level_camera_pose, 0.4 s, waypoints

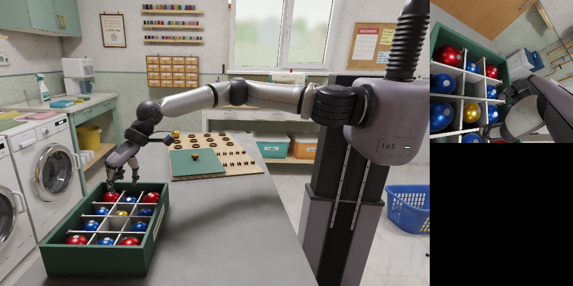R -230 315 538, -3 100 1, -66 -2 -75, 30, tips 12 10 105, 13 69 106, 5 36 62, -8 34 55. Base. Camera 1315, 1 34 94, 100 -2 0
R442579384497600501434498425030t500500500i500500500m500500500r500500500 B500500500

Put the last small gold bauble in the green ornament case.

R446582429500600500438500421030t500499500r500500499
